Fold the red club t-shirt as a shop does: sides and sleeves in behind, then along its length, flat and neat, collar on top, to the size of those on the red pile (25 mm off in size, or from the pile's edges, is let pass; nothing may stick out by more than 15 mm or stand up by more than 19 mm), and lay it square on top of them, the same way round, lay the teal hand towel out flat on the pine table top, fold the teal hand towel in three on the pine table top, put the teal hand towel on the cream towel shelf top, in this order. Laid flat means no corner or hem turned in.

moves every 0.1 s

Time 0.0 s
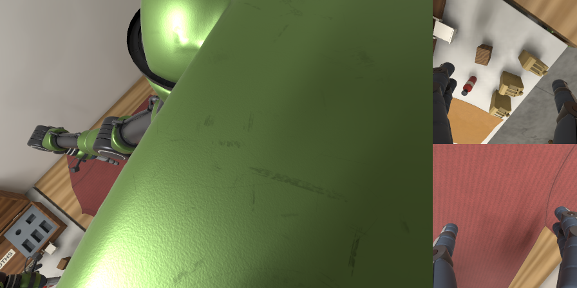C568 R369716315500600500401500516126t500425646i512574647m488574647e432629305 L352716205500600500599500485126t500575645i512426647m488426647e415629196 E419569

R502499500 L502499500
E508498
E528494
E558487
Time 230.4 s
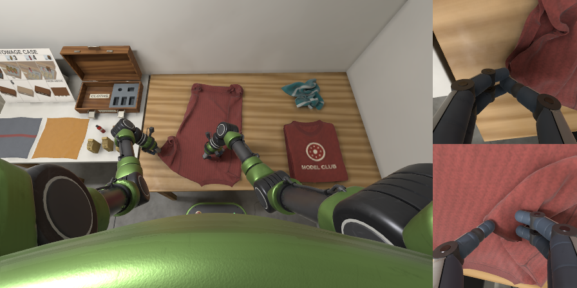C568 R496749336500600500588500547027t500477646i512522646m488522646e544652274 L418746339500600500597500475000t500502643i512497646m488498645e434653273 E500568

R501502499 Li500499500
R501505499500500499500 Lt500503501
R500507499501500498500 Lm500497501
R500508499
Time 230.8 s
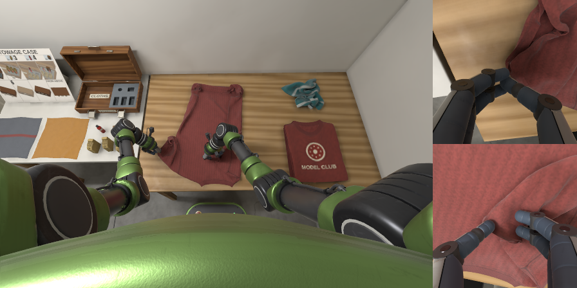C568 R496751335502600501588498547027t500477646i512522646m488522646e544652275 L418746339500600500597500475000t500502642i512497645m488498645e434653273 E500568

R500506499501500498500 Lt500503501i500498501
R501505499 Lt500504501
Lm500496501
Rt500499500
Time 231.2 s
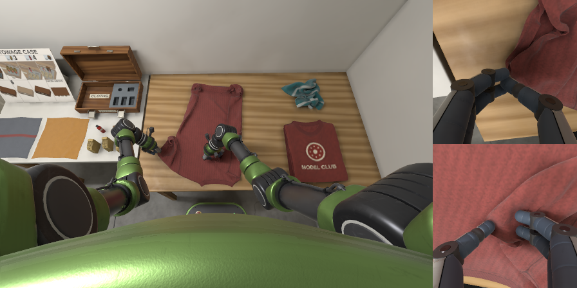C568 R496752336503600501588497547028t500477645i512522646m488522646e543652276 L418746339500600500597500475000t500503642i512497645m488498645e434653273 E500568

hold
Lt500504501i500497501m500496502
Rm500500501 Lm500496502
Rt500505500i500496500m500496500 Lt500504501
R503500500
R504500501t500505500i500496500m500495500 Lt500492496i500507497m500507497
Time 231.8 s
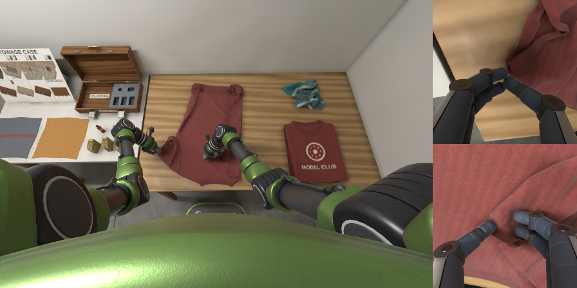C568 R496752336503600501588497547022t500480645i512519646m488520647e543652276 L418746339500600500597500475000t500507643i512495646m488494647e434653273 E500568

R505500502t500505500i500496500m500495500 Lt500481489i500516492m500516491
R505499501t500505500i500496500m500495500 Lt500476485i500520489m500520489
R504499501t500505500i500496500m500495500 Lt500484490i500514492m500514492
R504500501t500505500i500496500m500495500 Lt500492496i500508496m500508496
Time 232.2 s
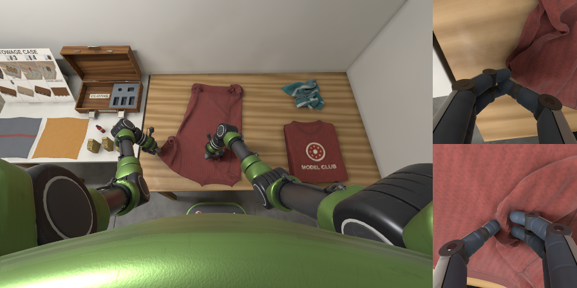C568 R498752336503600501588497547012t500485646i512515646m488515647e543652276 L418746339500600500597500475000t500499639i512499644m488499644e434653273 E500568

R503500501t500505500i500496500m500495500 Lt500499500i500503499m500502499
R503500500t500505500i500496501m500495500 Lt500504502i500498501m500498501
Rt500506500i500496501m500495500 Lt500506503i500496502m500496502
Rt500506500i500495500m500494500
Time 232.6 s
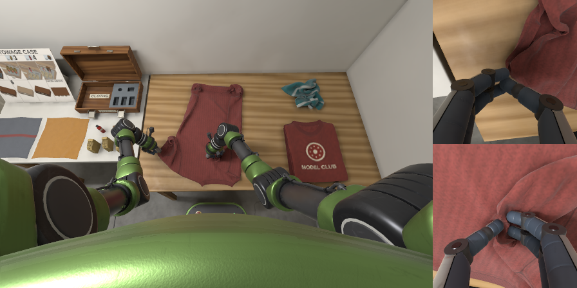C568 R498752337503600501588497547003t500490646i512511647m488510647e543652277 L418746339500600500597500475000t500502641i512497646m488496646e434653273 E500568

Rt500506500i500494500m500494500
Rt500506499i500494499m500494499
Rt500506499i500493499m500493499
Rt500502499i500492499m500492499 Lt500493496i500507497m500507497
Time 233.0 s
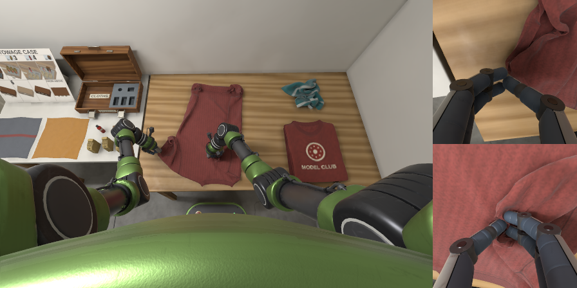C568 R498752337503600501588497547000t500493647i512507648m488507648e543652277 L418746339500600500597500475000t500506643i512495647m488494646e434653273 E500568

Rt500507497i500494498m500494498 Lt500482490i500515492m500516492
Rt500519490i500485493m500485492 Lt500477485i500520488m500520488
Rt500529482i500478487m500477487 Lt500484490i500514492m500515492
Rt500532479i500475485m500474485 Lt500493496i500508496m500508496
Lt500499499i500503499m500503499
Ri500476486 Lt500505502i500498501m500498501
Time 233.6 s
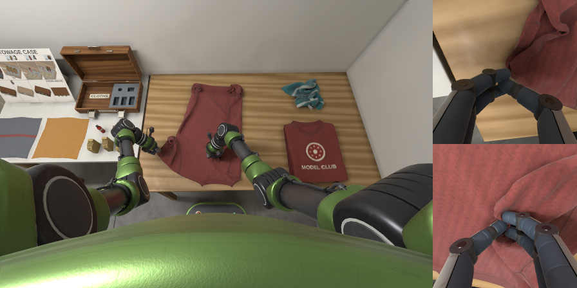C568 R498752337503600501588497547000t500495646i512505647m488505647e543652277 L418746339500600500597500475000t500500640i512498645m488498645e434653273 E500568

R502498499 Lt500506503i500496502m500496502
R504495499501501501500
R507489499
R511483500502502502500
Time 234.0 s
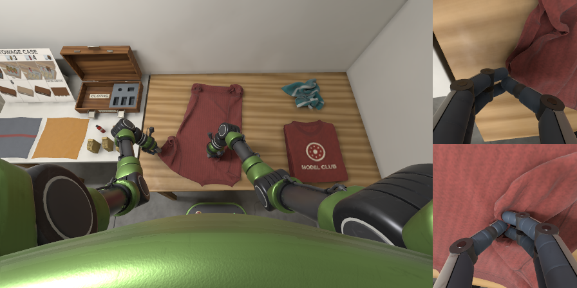C568 R500751337503600502589497546000t500495646i512505647m488505647e545652275 L418746339500600500597500475000t500504642i512495646m488495646e434653272 E500568

R515478500502502502500
R519474499501503502500 Lt500492497i500507497m500507497
R521471500501503502500 Lt500481490i500516492m500516492
R523469501500503501500 Lt500477485i500520488m500520488
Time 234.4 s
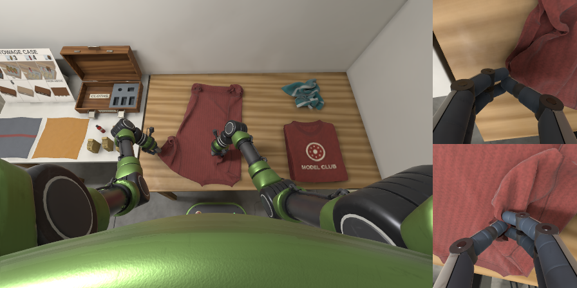C568 R505742337500600503590498543000t500495646i512505647m488505647e549655267 L418746339500600500597500475000t500502641i512497646m488497646e434653273 E500568

R525469501500503500500 Lt500484490i500515492m500515492
R526468501499504500500 Lt500492496i500508496m500508496
R528467500499504500500 Lt500498499i500503499m500503499
R529466501499505500500 Lt500504502i500498501m500498501
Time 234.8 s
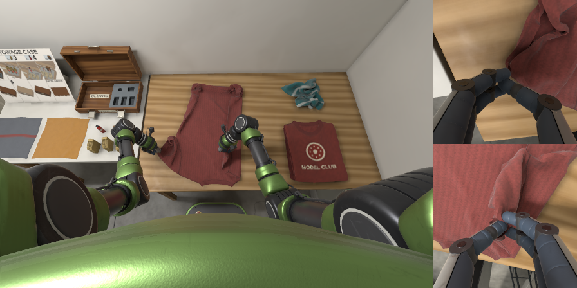C568 R514731338499600503592499539000t500495646i512505647m488505647e552656262 L418746339500600500597500475000t500500640i512498645m488498645e434653273 E500568

R530467501499505500500 Lt500506503i500497502m500497502
R529468501498505499500 Lt500505502
R526472501498504499500 Li500498501
R521478501498503499500
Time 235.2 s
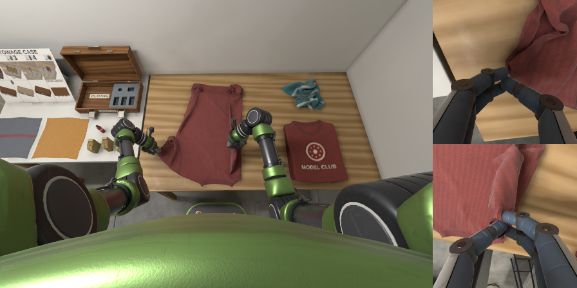C568 R524720339500600501594500534000t500495646i512505647m488505647e554656259 L418746339500600500597500475000t500504642i512496647m488496647e434653273 E500568

R514485500 Li500499500m500499500
R508492500499501500500
Lt500498499i500503498m500502498
R501499499 Lt500487493i500512494m500511494
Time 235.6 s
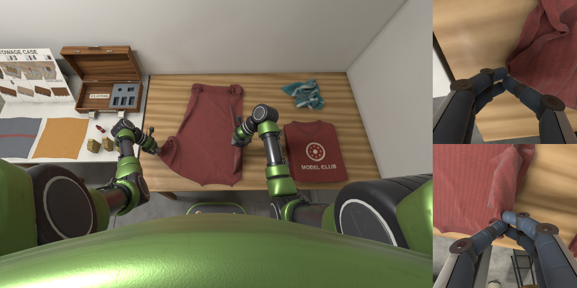C568 R528716339500600500595500532000t500495646i512505647m488505647e554656259 L418746339500600500597500475000t500505642i512495647m488495646e434653273 E500568

Lt500479486i500519489m500518489
Lt500483490i500515492m500515492
Lt500492495i500508496m500508496
Lt500499500i500503499m500503500
Lt500504503i500498502m500498502
Lt500506503i500496502m500497502
Lm500497501
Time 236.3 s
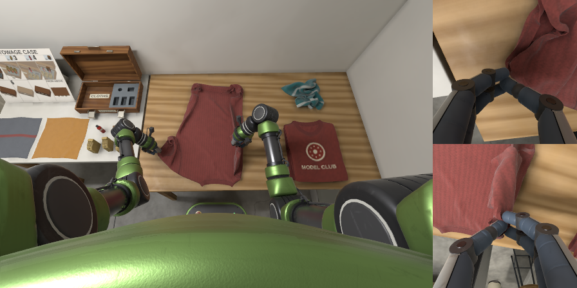C568 R528716339500600500595500532000t500495646i512505647m488505647e554656259 L418746339500600500597500475000t500503641i512497646m488496646e434653273 E500568

hold
Li500499500
R501499499 Lt500496498i500504498m500505498
R506500500 Lt500485492i500513493m500514493
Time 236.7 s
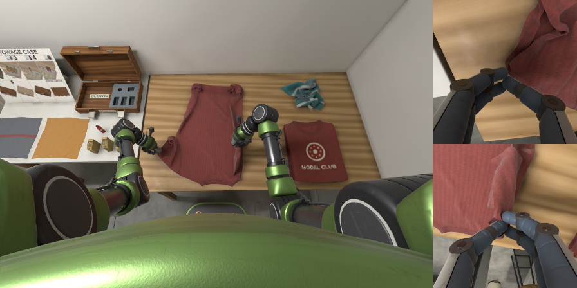C568 R528716339500600500595500532000t500495646i512505647m488505647e554656259 L418746339500600500597500475000t500504642i512496646m488496646e434653273 E500568

R512500500500501500500 Lt500476485i500520488m500521488
R520502500 Lt500484490i500514492m500515492
R526503500500502500500 Lt500493496i500508496m500508496
R532505501500502500500 Lt500499500i500502500m500503499
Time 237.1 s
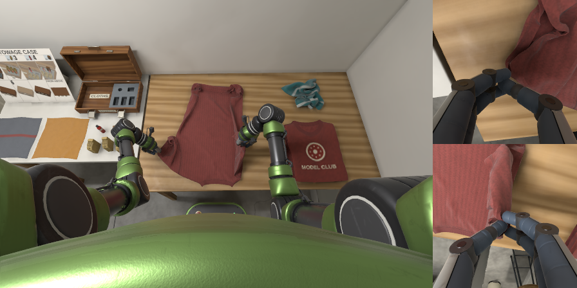C568 R535717339500600500595500531000t500495646i512505647m488505647e555656258 L418746339500600500597500475000t500500640i512499644m488499645e434653273 E500568

R535507501500503500500 L500500499t500505503i500497502m500498502
R536508502 Lt500506503i500496502m500497502
R536510501500502499500 Lt500505502m500497501
R536511501500502499500 L499499499500499500500
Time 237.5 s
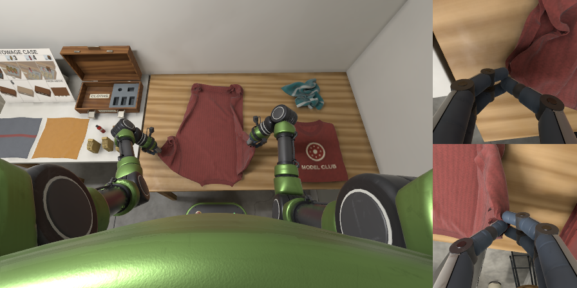C568 R547720340500600500596500528000t500495646i512505647m488505647e556656259 L418746339500600500597500475000t500504642i512495647m488496647e434653273 E500568

R535513501500503499500
R534514501 L499500499
R533517501500503500500 L499500499t500497498i500504498m500504498
R532519501501503500500 Lt500486492i500513493m500513493
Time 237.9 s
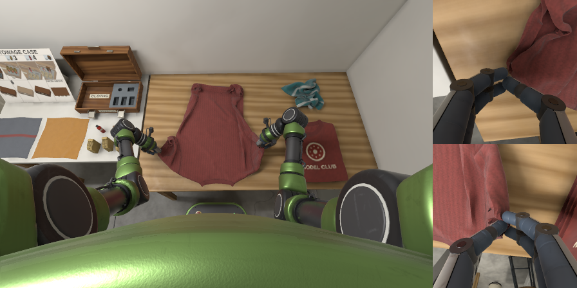C568 R559726341500600500597500525000t500495646i512505647m488505647e558656262 L417746339500600500597500476000t500505642i512496646m488496646e434653273 E500568

R532521500 Lt500477486i500520489m500520489
R531522500500502499500 L499500499t500483490i500515492m500514492
R530523500 L498500499t500492496i500508496m500508496
R529524500500501499500 L498500499500499500500t500499500i500503499m500502499
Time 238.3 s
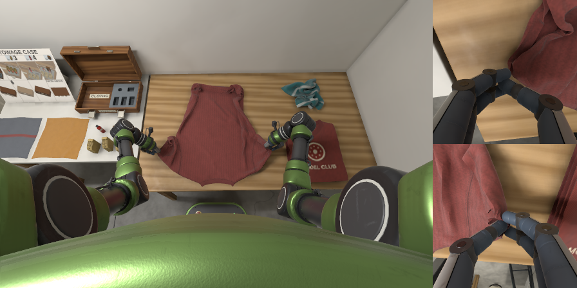C568 R570734341500600500597500523000t500495646i512505647m488505647e560655266 L417746339500600500597500476000t500500640i512499645m488499645e433653273 E500568

R528524500 L498500500t500505503i500498502m500497502
R525523499 Lt500506503i500497502m500497502
R522522499 L498500499t500505502
R517518498500500500500
